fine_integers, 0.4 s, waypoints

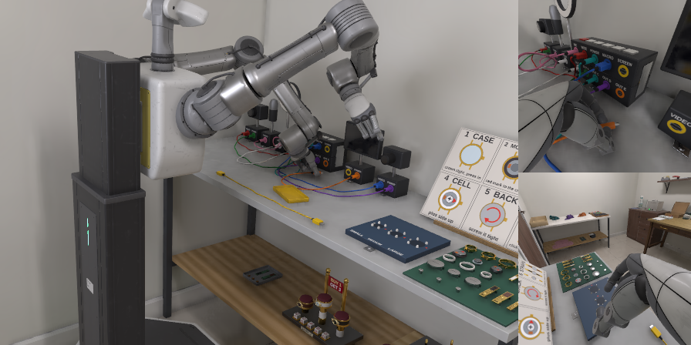R 547 -401 255, 41 -41 -82, -71 -70 -1, 16, tips 16 28 122, 18 74 123, 7 47 80, -11 43 72. L 676 -30 12, 51 -27 -82, -46 -89 1, 0, tips 18 -40 122, 19 -61 123, 7 -47 74, -11 -44 66. Base. Camera -717 -1392 655, 60 73 -32, 78 -62 6
54736,-40052,25463,25731,-10830,8242,1616,1594,2794,12239,1754,7371,12329,656,4690,7979,-1113,4320,7154,67554,-2954,1231,27781,-6787,8778,0,1791,-3975,12194,1930,-6140,12333,713,-4732,7374,-1082,-4388,6555,0,0,0

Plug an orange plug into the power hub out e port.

54704,-40066,25470,25731,-10834,8254,1577,1557,2793,12237,1707,7268,12321,703,4672,7974,-1112,4319,7163,66911,-2921,3047,27791,-6779,8784,0,1789,-4365,12093,1950,-5680,12131,716,-4733,6977,-1082,-4488,6253,11,-1,3
